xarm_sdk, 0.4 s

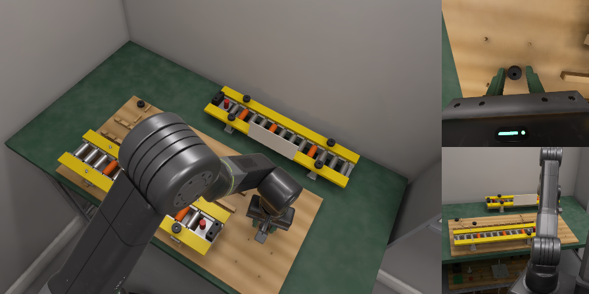R 221 -516 27, 0 0 -100, 59 80 -1, 37. Base. Camera -32 -258 905, 51 -21 -84, -28 -96 6
arm.set_servo_cartesian([220.6, -516.3, 27.5, -179.7, -0.1, 143.5])
arm.set_gripper_position(287)
base.move(0.0, 0.0, 0.0)

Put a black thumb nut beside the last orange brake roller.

arm.set_servo_cartesian([220.7, -516.6, 27.1, -179.7, -0.1, 143.5])
arm.set_gripper_position(1)
base.move(-0.1, 0.1, 0.0)
